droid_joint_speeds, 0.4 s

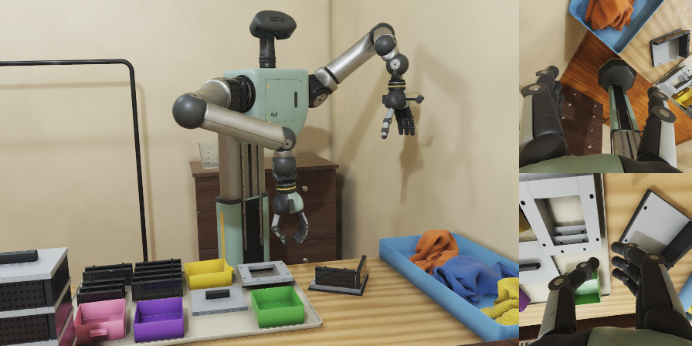R joints 81 60 -106 122 -68 -18 93, 403 -266 155, 6 5 -100, 56 83 7, 18, tips 0 -19 145, 23 17 147, 0 17 147, -23 17 146. L joints 138 36 -126 114 -71 33 -108, 482 203 445, 0 0 -100, 0 -100 0, 126, tips 0 76 145, 23 -74 147, 0 -74 147, -23 -74 147. Torso joints 840. Base. Camera 1373 -1314 607, -71 68 -17, 69 72 -3

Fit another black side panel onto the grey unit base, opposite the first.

[-0.07, 0.76, -0.08, 0.28, 0.11, -0.04, -1.20, 0.86, 0.000, 0.000, 0.000, 0.000, 0.000, 0.000, 0.000, 0.000, 0.000, 0.000, 0.000, 0.000, 0.00, 0.00, 0.00, -0.01, 0.00, 0.00, 0.00, 0.00, 0.000, 0.000, 0.000, 0.000, 0.000, 0.000, 0.000, 0.000, 0.000, 0.000, 0.000, 0.000, 0.000, 0.000, 0.000, 0.000]
